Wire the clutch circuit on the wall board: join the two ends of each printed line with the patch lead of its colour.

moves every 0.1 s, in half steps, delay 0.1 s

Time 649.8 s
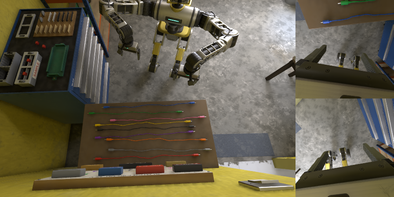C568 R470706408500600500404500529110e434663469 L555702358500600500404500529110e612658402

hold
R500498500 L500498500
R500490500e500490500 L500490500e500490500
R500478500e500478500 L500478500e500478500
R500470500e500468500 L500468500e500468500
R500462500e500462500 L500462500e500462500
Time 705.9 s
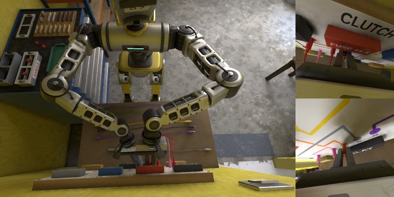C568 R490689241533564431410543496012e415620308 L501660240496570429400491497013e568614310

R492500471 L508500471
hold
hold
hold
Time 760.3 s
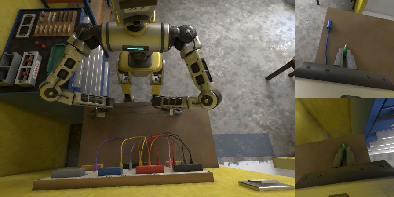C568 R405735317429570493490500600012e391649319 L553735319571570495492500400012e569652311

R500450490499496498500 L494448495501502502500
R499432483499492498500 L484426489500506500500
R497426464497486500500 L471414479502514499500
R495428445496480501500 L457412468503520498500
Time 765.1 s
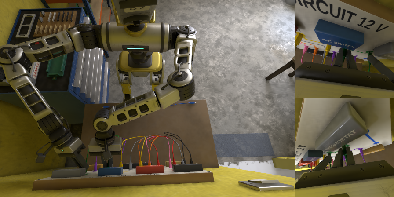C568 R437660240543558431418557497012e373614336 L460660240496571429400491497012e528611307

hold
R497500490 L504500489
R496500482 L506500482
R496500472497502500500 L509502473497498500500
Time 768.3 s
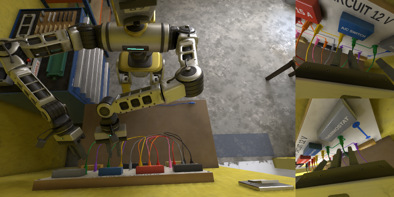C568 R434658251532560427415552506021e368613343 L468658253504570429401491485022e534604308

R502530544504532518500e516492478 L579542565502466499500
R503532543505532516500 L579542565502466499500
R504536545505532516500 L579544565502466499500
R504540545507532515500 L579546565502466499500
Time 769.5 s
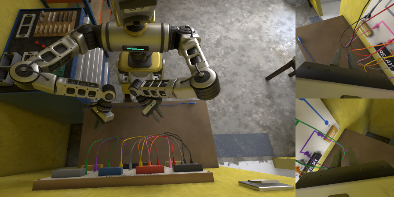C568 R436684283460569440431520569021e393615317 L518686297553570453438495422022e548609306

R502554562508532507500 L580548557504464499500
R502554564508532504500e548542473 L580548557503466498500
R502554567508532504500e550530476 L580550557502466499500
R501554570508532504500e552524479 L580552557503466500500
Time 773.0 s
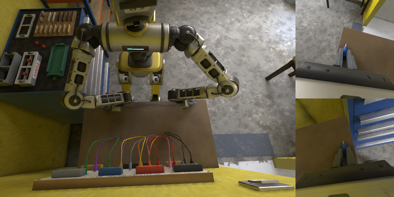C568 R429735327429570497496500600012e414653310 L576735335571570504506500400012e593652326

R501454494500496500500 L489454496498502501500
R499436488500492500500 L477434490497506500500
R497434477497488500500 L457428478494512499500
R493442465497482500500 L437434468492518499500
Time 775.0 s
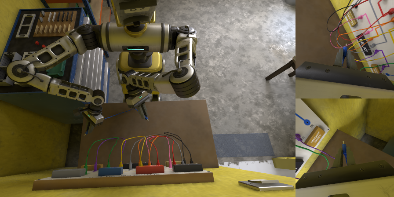C568 R420697281464570438424517563012e380622326 L493683296529563428436457436012e530606308

R491480456494474492500e456516552 L404456455490528513500
R492482458494474492500e459516552 L404458455490528513500e492498503
R494484459495472491500e465520550 L405460452490528513500
R496484460495472491500e470518546 L405462452493528513500
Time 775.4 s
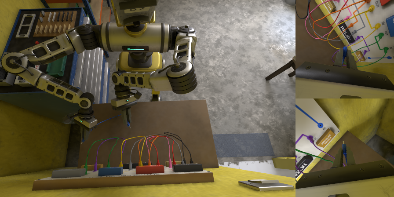C568 R418692270484569429413525543012e368625340 L470672285505559419429445456012e526603310

R496488462494474489500e477512538 L404464451494530515500
R497488464495474486500 L405468447494528515500
R501492466495474486500 L406472444494528515500
R504496469497474487500e489512521 L407478443494528515500
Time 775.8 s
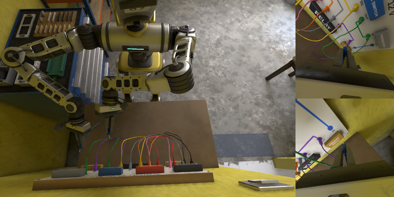C568 R417690263502567426409533527012e365627346 L452665275485555418428437471012e525603310

R505496471497474487500 L408482440497528515500
R505498471498474484500 L411484438498528517500
R507498469498476484500 L418486437497526515500
R507500469497478487500e506496488 L427490438498524514500
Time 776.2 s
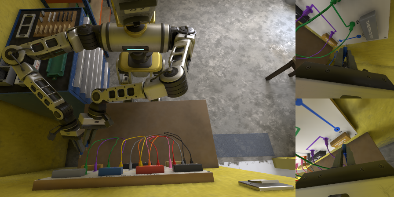C568 R418690256524564427410543509012e363628349 L432661262462550422431429488012e521608309

R505500468500482490500e511490479 L442496441499518511500
R504500469499488493500e515486473 L458498446499514508500
R503498468499494496500e515494473 L476500456501508504500
R501500469500496497500e511504479 L489500463502504503500
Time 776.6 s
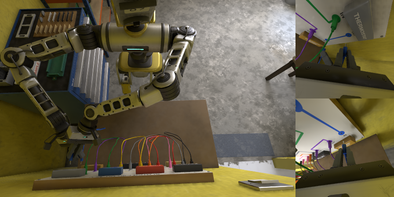C568 R419690249536561430413549498012e365626344 L421659249449545427435424498012e516615309

R502500476e509508483 L496504475
R502500486e505504491 L501504484
Re502504496 L502502493
hold
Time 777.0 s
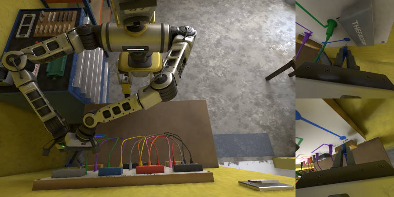C568 R420689244538561431413550497012e367626341 L420660244448546428436423498012e514618309

L500500500
hold
hold
R500500500
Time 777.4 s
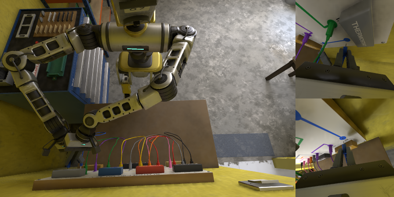C568 R420689245538561431414550497012e367627341 L420660244448546428436423498012e514618309

hold
hold
hold
R501500494 L501500492
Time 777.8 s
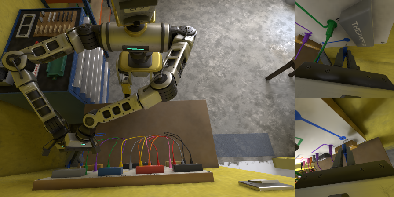C568 R420690245538561431414550497012e367627341 L420660244448546428436423498012e514618309

R500500487e505504491 L501500484
R501500484e505508491 L500500480497500500500
R501500482e505510491 L501500482
R500500480 L501498482500498500500
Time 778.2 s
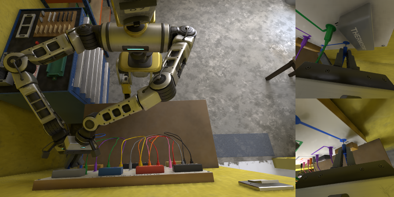C568 R420690241538561431413550497012e369628339 L420660241448545427436424499012e513619309

R498498481 L502500480
R498500484 L503500485
L503500490
hold
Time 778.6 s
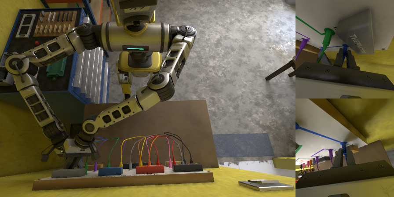C568 R420690240538562431414550497012e370629337 L420660239449546427436424498012e512620310

hold
hold
hold
L503500490
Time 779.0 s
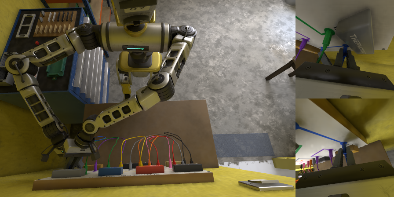C568 R420690240538562431414550497012e370629337 L420660239449546427436424498012e512620310

R496500482497502500500 L504500482498498501500
R496500472 L508500474497496500500
R495500468 L508500468497496500500
R495500471497504500500 L510500467
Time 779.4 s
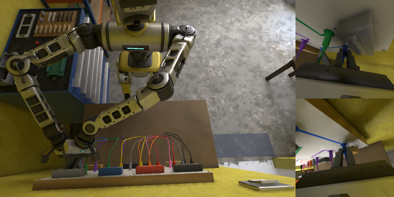C568 R420690238539562431414550497012e370630336 L420660237449545427436424498013e511621310

R494500472 L509500473
hold
hold
R496500488496502501500 L504500489497498500500
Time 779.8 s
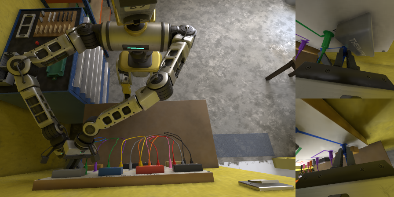C568 R420690238538562431414550497012e371630336 L420660237448546428436423498012e511622310

R498500501 L501500502
R500500503498500501500 L500500503500500500500
R501500502500500500500 L500500503500500500500
hold
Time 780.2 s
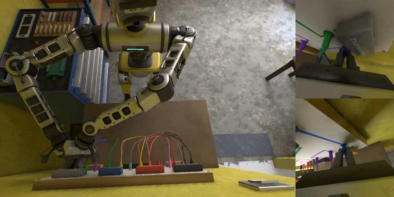C568 R420690238538561431413550497012e370629337 L420660238448545427436423498012e512621310

hold
hold
hold
R500500503500500500510 L500500503500500500510
hold
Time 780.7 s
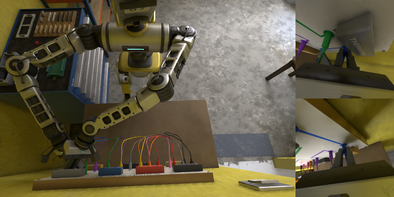C568 R420690238538561431414550497017e370629337 L420660238449545427436423498012e511621310

R498496504 L502498506500500500509
R496490508 L507492509
R489484519 L519486521502500499500
R481476535500504503500 L534480540502498496500
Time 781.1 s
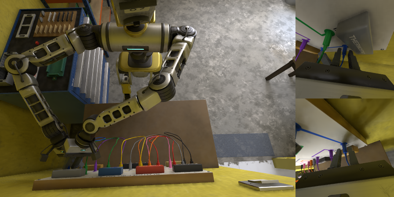C568 R419688240538561431414550497022e369628338 L421659239449545427436423498022e513620309

R476470544501510504500 L552476553501496489500
R470466543501516507500 L571474562501494482500
R466464534500520510500 L588476558502490476500e559426510
R465460527501520512500 L599478549502490473500e556426517
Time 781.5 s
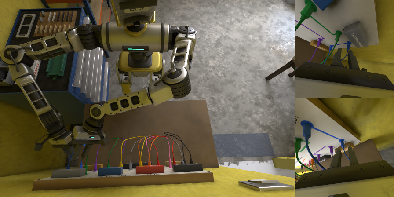C568 R413682249529563428411546505022e364626347 L434653251456550426429430495021e524609308

R464456525502516516500 L606482542504488472500
R468452527504512518500 L609484536505488471500
R473450531504510518500 L613486534505488471500
R479450534505510519500 L614488533506488472500
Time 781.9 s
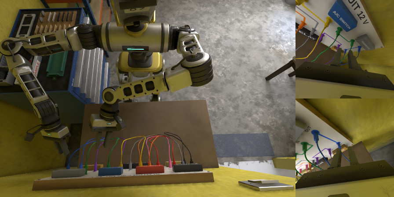C568 R405670256511567426407534517022e360624356 L459649262476560424416448486021e540592314

R484450538505510519500 L614490533506488472500
R492448539505510519500 L614490533506488472500e557460534
R498450542505510519500 L614490533508488471500e557462537
R502448542504508518500 L614488533508488471500e557470537
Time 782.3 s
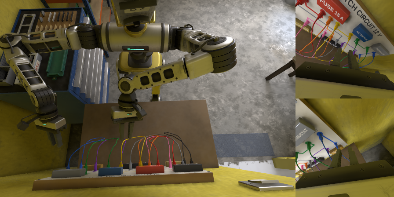C568 R403660263498569428405521524022e360623359 L481647268492566425409464478021e550586319

R506450541505506516500 L614490533508488471500e558476539
R511452540505506516500 L614490533509488473500e558480539
R511454537505506516540 L613490534509488473540e558484539
R513456533505504514540 L608490535510488474540e554488539
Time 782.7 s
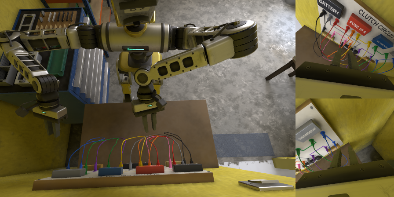C568 R405648273484570431405507529042e360618359 L508644277514570430406487468039e566579329

R512464529504502512540 L591492528508490478540
R508476519503502508540 L563494519506492485540
R505486509502502503537 L536498510505496491532
hold
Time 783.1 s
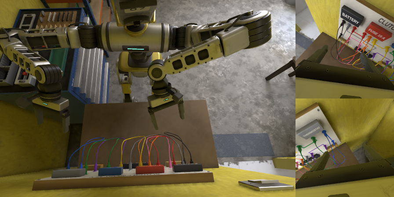C568 R407642278479571433405501531110e362615358 L522642282525571434407499463110e574579335

R500500500501500502500 L503500500
hold
hold
hold
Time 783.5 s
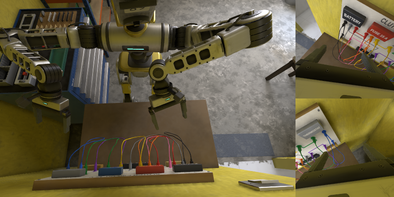C568 R406642278478571433405500531110e362614358 L523642282526571434407500463110e574579335

hold
hold
hold
hold
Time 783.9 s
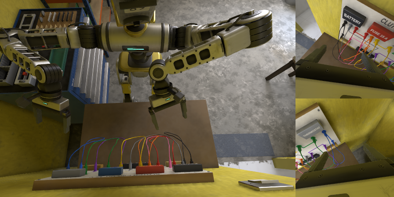C568 R407642278478571433405500531110e362614358 L523642282526571434407500463110e574579335

hold
hold
hold
hold
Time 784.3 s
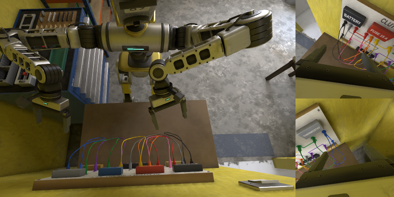C568 R407642278478571433405500531110e362614358 L523642282526571434407500463110e574579335

done
